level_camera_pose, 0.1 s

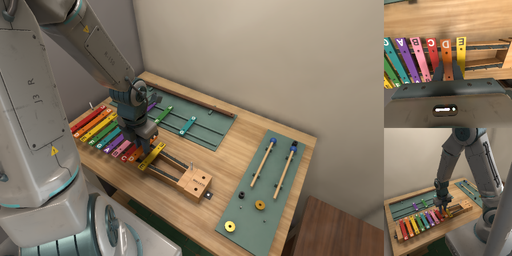R -152 548 424, 0 100 -1, 84 0 -54, 20. Camera 1436, 0 73 68, 100 -1 0
R462637356500600499584500446020

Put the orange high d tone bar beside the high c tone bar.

R462637356500600499584500446013
